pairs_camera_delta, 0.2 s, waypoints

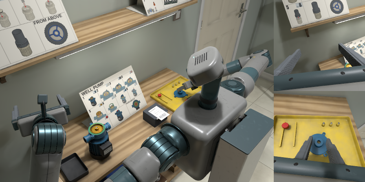R 321 -19 1785, -35 25 90, 84 -34 42, 45. L -333 45 841, -44 -29 85, 89 -26 37, 128. Base. Camera 1939, -1 -79 -61

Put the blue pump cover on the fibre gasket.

R: position x=-2 y=+0 z=+0 | L: position x=+0 y=+0 z=+0 rotation rx=+0.0 ry=+0.0 rz=+0.0 | base forward=+0 left=+0 turn_left=+0.0
